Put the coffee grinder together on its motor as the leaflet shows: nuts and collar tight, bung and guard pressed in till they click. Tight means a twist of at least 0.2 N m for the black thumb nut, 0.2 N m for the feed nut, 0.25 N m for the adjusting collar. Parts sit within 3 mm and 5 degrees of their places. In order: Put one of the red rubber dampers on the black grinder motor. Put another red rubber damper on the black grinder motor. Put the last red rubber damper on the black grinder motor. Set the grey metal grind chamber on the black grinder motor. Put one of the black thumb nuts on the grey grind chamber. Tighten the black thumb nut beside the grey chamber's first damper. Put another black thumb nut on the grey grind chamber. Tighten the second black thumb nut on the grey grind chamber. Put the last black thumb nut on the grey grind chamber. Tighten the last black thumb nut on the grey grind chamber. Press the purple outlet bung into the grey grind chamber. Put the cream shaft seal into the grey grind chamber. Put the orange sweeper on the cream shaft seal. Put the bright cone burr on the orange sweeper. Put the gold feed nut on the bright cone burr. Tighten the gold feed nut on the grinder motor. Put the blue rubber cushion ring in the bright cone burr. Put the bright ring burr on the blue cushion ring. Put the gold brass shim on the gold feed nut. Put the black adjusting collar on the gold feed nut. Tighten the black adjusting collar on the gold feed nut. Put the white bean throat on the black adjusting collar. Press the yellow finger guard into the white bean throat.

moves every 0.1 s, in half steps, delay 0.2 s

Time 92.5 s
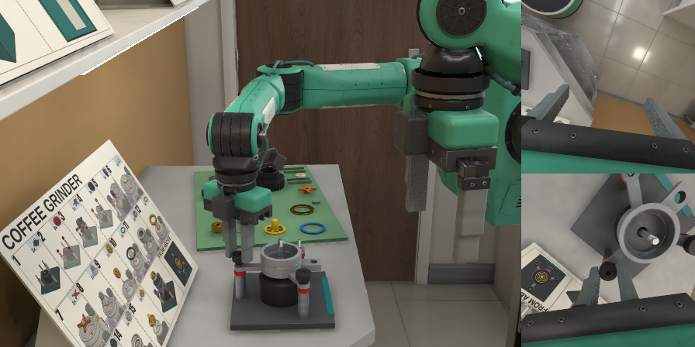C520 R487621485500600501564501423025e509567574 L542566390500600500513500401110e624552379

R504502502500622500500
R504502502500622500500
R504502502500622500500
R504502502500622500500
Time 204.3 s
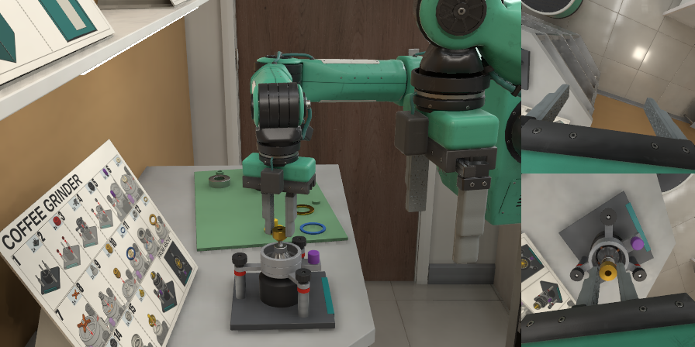C520 R504611484500600501594500465024e509563576 L542566390500600500513500401110e624552379

hold
R502502504
hold
hold
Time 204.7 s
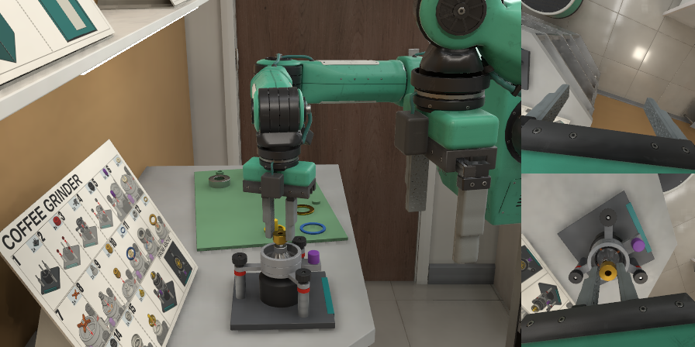C520 R504612484500600501594500465024e509564577 L542566390500600500513500401110e624552379

R502500502498548500490
R502500502498596500500
R502502502500618500500
R502502504500622500500
R502502504498622500500
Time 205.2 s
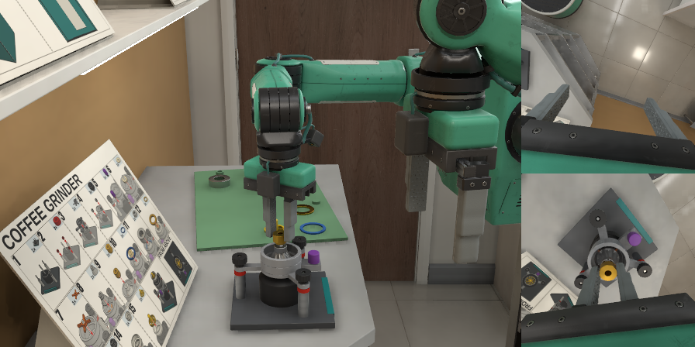C520 R504612484500600500570500429024e509563577 L542566390500600500513500401110e624552379

R502502504498622500500
R502502504500620500500
R502502504500622500500
R502502504498622500500
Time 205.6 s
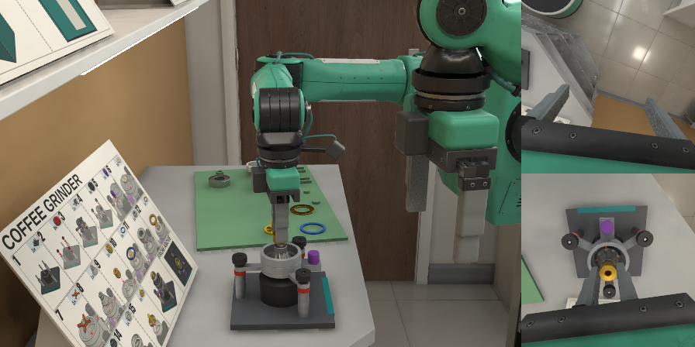C520 R504612484500600500491500400024e509562577 L542566390500600500513500401110e624552379

R502502504498622500500
R502502504500622500500
R502502504500620500500
R502502504500620500500
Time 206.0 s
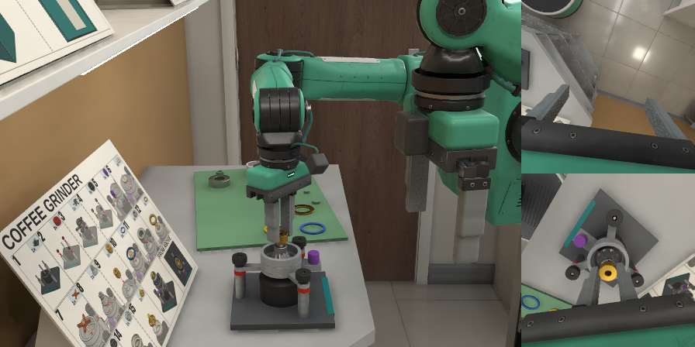C520 R504612484500600500418500443024e509561577 L542566390500600500513500401110e624552379

R502502502500622500500
R502502502500622500500
R504502502498622500500
R502502502498622500500
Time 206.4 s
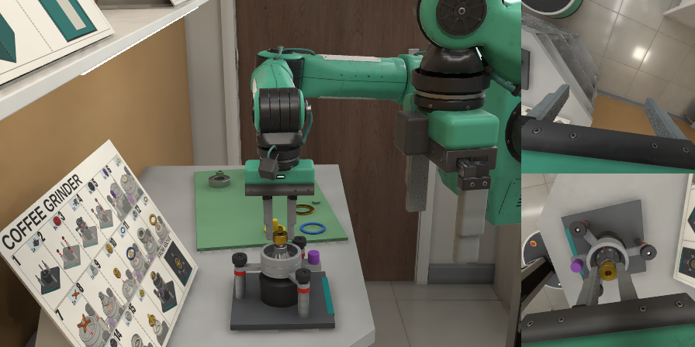C520 R504612484500600500403500525024e509559577 L542566390500600500513500401110e624552379

R502502502498620500500
R502502502500620500500
R502502502500620498500e504484496
R502502502498622500500
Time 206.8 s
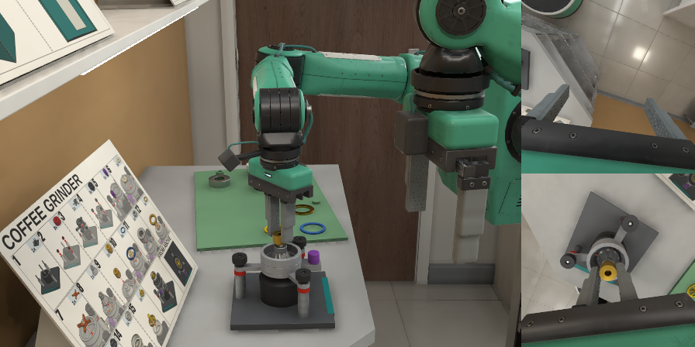C520 R504612484500600500457500590024e509557577 L542566390500600500513500401110e624552379

R502502502498622500500
R502502502500620500500
R502502502500620500500
R502502502498622500500
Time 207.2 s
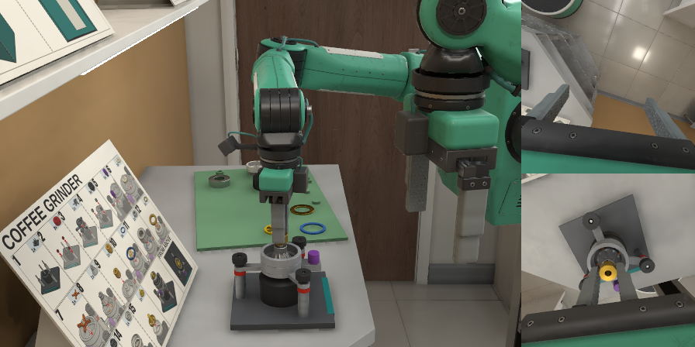C520 R504612484500600500541500591024e510553577 L542566390500600500513500401110e624552379

R502502502498612500500
R502502502500572500500
R502502502500528500500
hold
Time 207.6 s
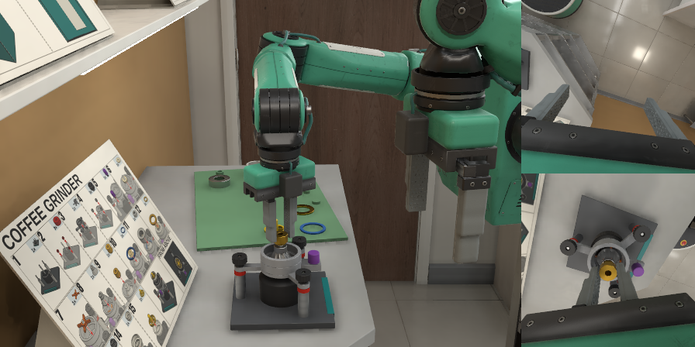C520 R504612484500600500594500533024e511550577 L542566390500600500513500401110e624552379

hold
R502500502500450500515
R502500502500400500508
R502500504500378500500
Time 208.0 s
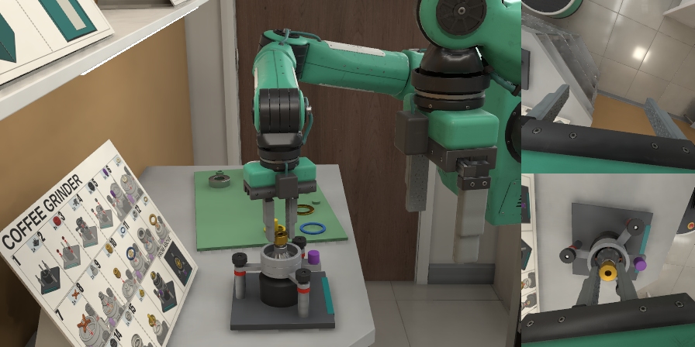C520 R504612484500600500595500530024e510551577 L542566390500600500513500401110e624552379

R502498504500378500500
R502498502500378500500
R502498502500378500500
R502498502500376502500
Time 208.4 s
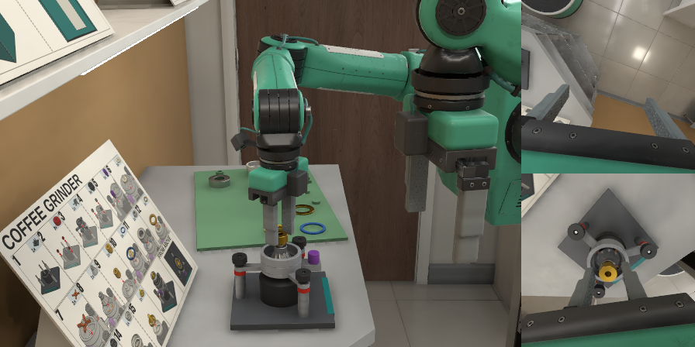C520 R504613484500600500539500592039e510555577 L542566390500600500513500401110e624552379

R502498502500374502500
R504498502500376500500
R502498502500376500500
R502498502500376500500
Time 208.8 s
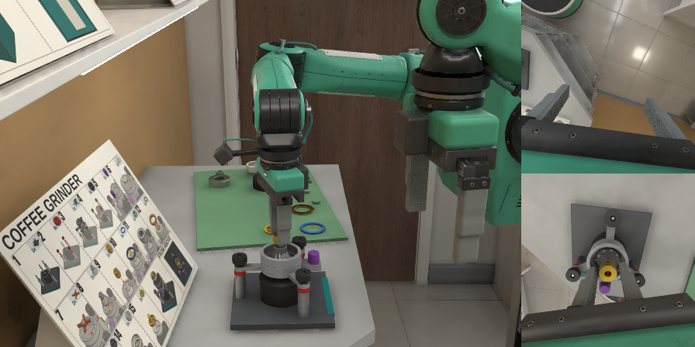C520 R504613484500600500453500588032e509557577 L542566390500600500513500401110e624552379

R502498502500376500500
R502498502500376500500
R502498502500376500500
R502498502500378500500
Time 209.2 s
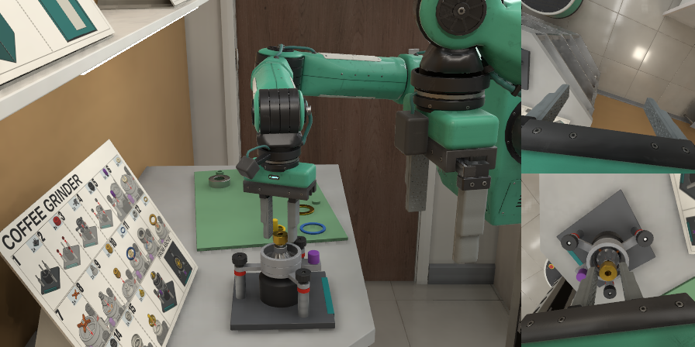C520 R504612484500600500402500519032e509560577 L542566390500600500513500401110e624552379

R502498502500376502500
R502498504500376502500
R502498504500376500500
R502498502500376500500
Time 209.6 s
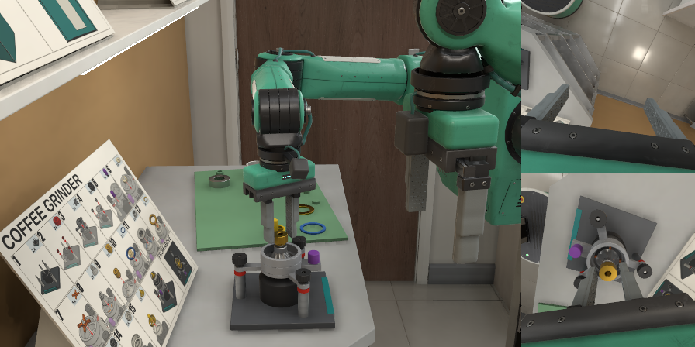C520 R504612484500600500423500436032e509561577 L542566390500600500513500401110e624552379

R502498502500378500500
R502498502500376500500
R502498502502376500500
R502498502502378502500
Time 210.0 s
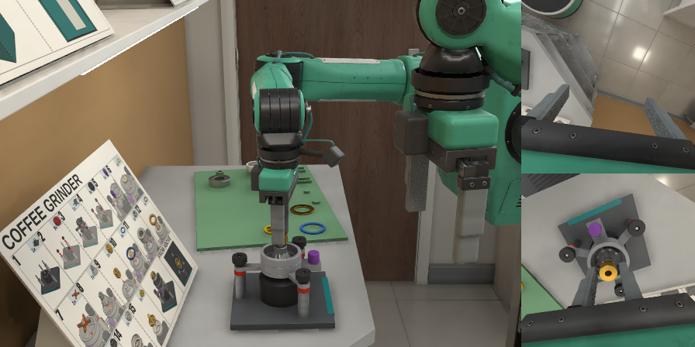C520 R504612484500600500502500400032e508563577 L542566390500600500513500401110e624552379

R502498502500392502468
R502498504500474500500
R502498502500564500500
R502498502500614500500
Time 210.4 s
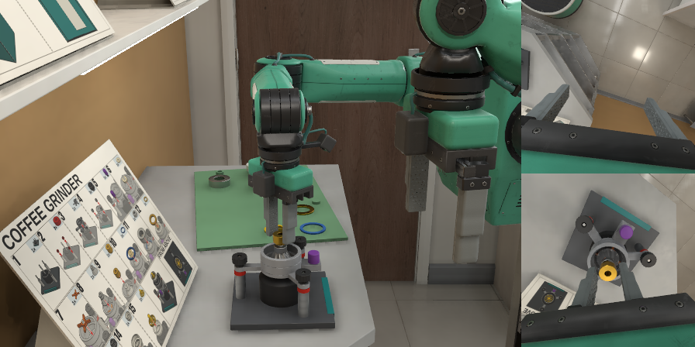C520 R504612484500600500572500430025e508564577 L542566390500600500513500401110e624552379

R502498502498626500500
R502498502498624500500
R502498502498624500500
R502498502498622500500
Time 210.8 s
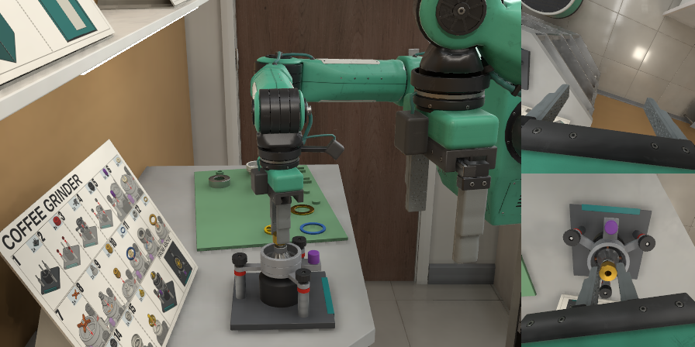C520 R504612484500600500501500400025e509562577 L542566390500600500513500401110e624552379

R502498502498624500500
R502498502498624500500
R502498502498624500500
R502498502498624500500
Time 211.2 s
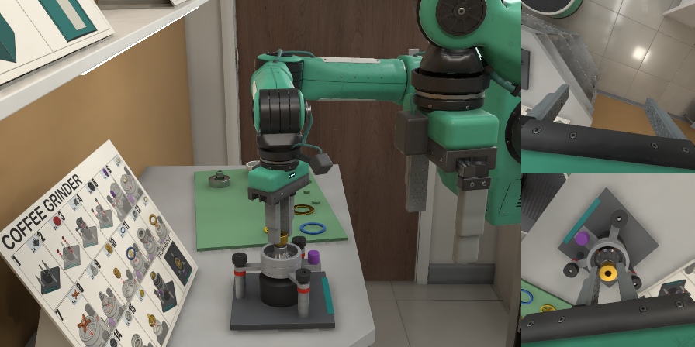C520 R504612484500600501423501436025e509561577 L542566390500600500513500401110e624552379

R502498502500624500500
R502500502500622500500
R502500502500622502500
R502500502500622500500
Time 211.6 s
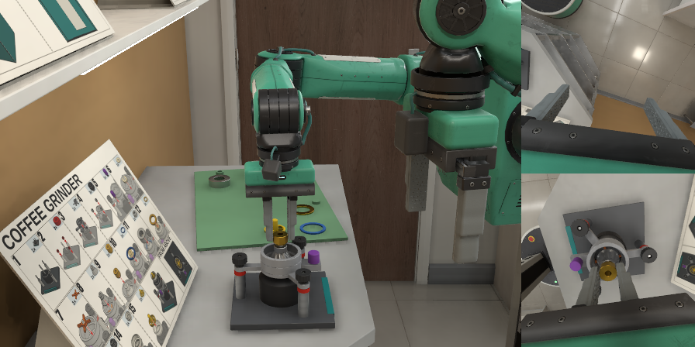C520 R504613484501600500402501520025e509559577 L542566390500600500513500401110e624552379

R502500502500624500500
R502500502500624500500
R502500502500624500500
R502500502500622500500
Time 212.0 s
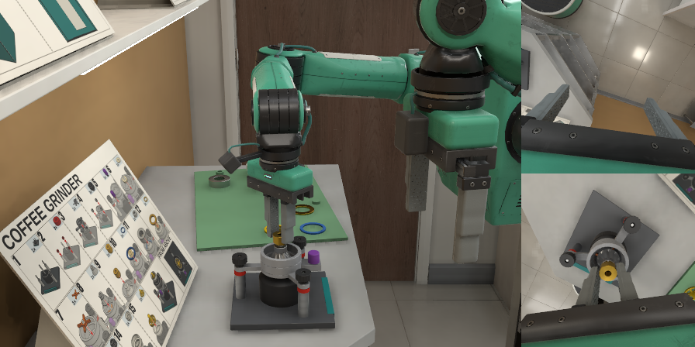C520 R504613484501600500453500588025e509557577 L542566390500600500513500401110e624552379

R502500502500622500500
R502500502500624500500
R502500502500624500500
R502500502500624500500
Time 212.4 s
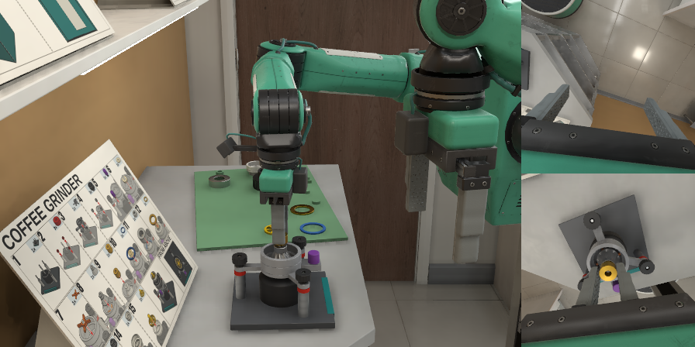C520 R504613484501600500539499592025e510554577 L542566390500600500513500401110e624552379

R502500502500616500500
R502500502500574502500
R502500502500528502500
hold
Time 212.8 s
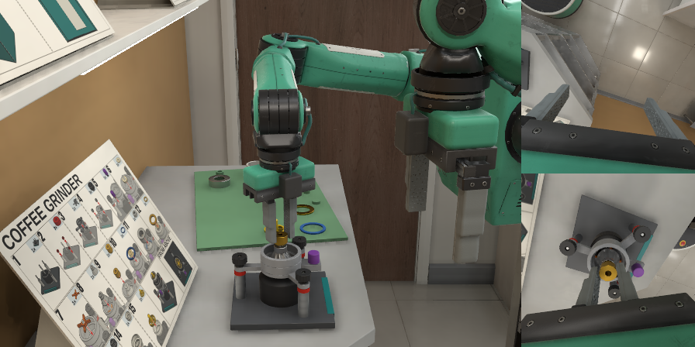C520 R504613484500600500594499533025e510552577 L542566390500600500513500401110e624552379

R502500502500500500500
hold
R502500502500492500514
R502500502500450500508
R502500502500404500500
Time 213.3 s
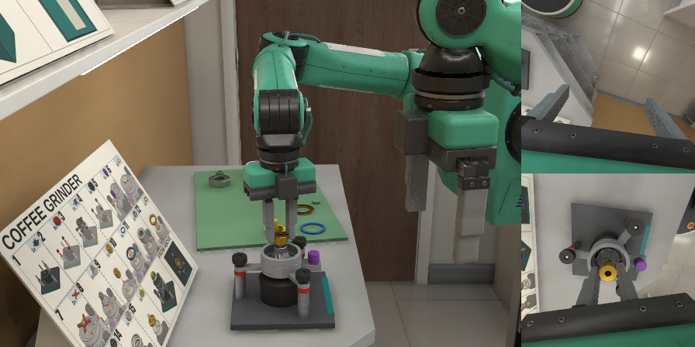C520 R504613484500600501596500528025e510551577 L542566390500600500513500401110e624552379

R502498504500380500500
R502496504500376500500
R502496504500376500500
R502498502500376500500
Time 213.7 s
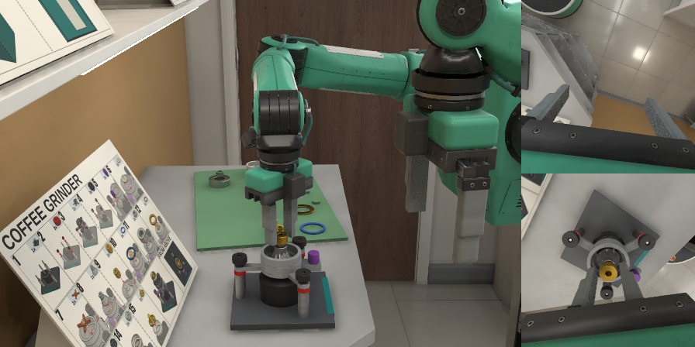C520 R504613484500600501559499581033e510555577 L542566390500600500513500401110e624552379

R502498502500376500500
R502498502500376500500
R502498502498376500500
R502498502498376500500
